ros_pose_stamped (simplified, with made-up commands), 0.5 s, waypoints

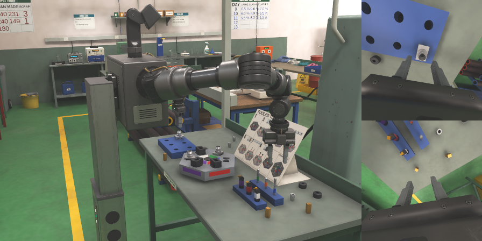R 470 -450 233, 0 0 -100, 92 -38 0, 44. L 422 489 131, 0 0 -100, 2 100 0, 48. Base. Camera -315 -1487 751, 34 90 -27, 93 -36 -2
right_pose: {position: {x: 0.4696, y: -0.4499, z: 0.2332}, orientation: {x: 0.831, y: 0.556, z: 0.002, w: 0.001}}
right_gripper: {position: 0.0440}
left_pose: {position: {x: 0.4215, y: 0.4894, z: 0.1314}, orientation: {x: -0.008, y: -1.000, z: 0.002, w: 0.002}}
left_gripper: {position: 0.0482}
base: {forward: 0.0000, left: 0.0000, turn_left: 0.000}

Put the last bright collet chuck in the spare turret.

right_pose: {position: {x: 0.4697, y: -0.4503, z: 0.2328}, orientation: {x: 0.831, y: 0.556, z: 0.002, w: 0.000}}
left_pose: {position: {x: 0.4245, y: 0.4911, z: 0.0829}, orientation: {x: -0.007, y: -1.000, z: 0.000, w: 0.001}}
